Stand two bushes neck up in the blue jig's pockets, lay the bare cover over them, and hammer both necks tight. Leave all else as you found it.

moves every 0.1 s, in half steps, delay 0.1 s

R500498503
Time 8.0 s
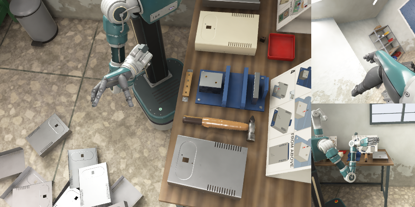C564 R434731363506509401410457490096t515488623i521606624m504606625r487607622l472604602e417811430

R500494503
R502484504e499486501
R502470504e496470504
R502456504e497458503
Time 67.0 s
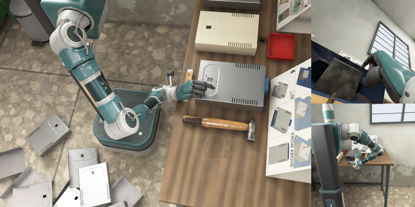C564 R517792405597519488518402490016t515525624i515568624m507544568r490541563l478539555e435757355

Rr500499502
R499498501t500501500m500500502l501500503
Rm500500502l501500503
Rm500500502l501499501
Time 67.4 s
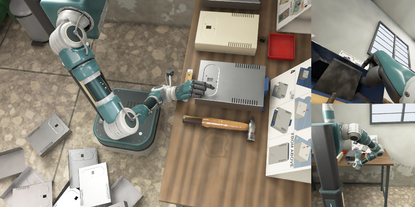C564 R517792405597519488518402490013t515527624i515567625m507544570r490541566l478540559e435757355

Rm500500502l500499500
R494498503m499500502
R482500505m499500502
R466500507e493500493
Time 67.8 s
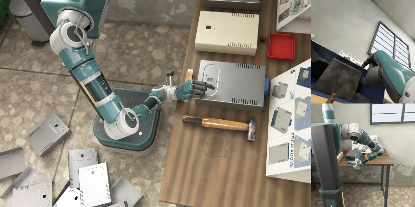C564 R517792405597519488518402490013t515527624i515567625m507544572r490540566l479539560e435757355

R445500513e485500492
R433498515m500500501e474506490
R426498517e457514488
R427492515e440518486
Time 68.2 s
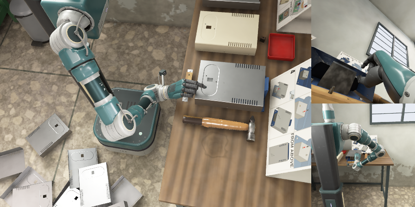C564 R507792407597519488518402490013t515527624i515567625m506543574r490540566l479539560e431757354

R437466505e439500475
R447438496
R464434492
R476450494
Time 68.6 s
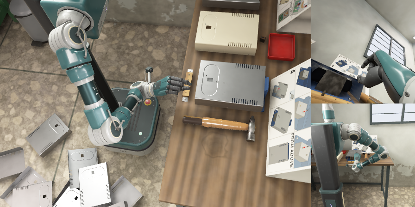C564 R493785407597519488518402489013t515527624i515567625m506543574r490540566l479539560e419757348

R489474498
R496490502
hold
hold
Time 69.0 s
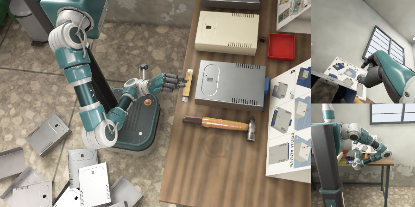C564 R490778406597519488518402489013t515527624i515567625m506543574r490540566l479539560e417754345

hold
Rt500496501i500505501m500500504
Rt500484503i500515502m499505523
Rt500471501i503529501m498528544
R499500501t501467498i506532498m499552545
